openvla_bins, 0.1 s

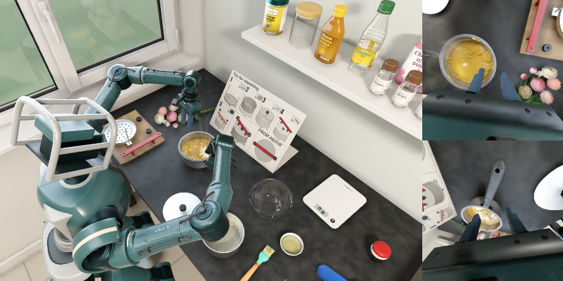R 8 78 1196, -17 32 93, -43 83 -36, 55. L -109 -80 1318, -16 78 61, -60 -56 57, 36. Base. Camera 1091, 1 -67 -75

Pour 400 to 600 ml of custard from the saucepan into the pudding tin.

127 122 134 125 129 154 128 127 128 131 129 127 129 84 128 128 128
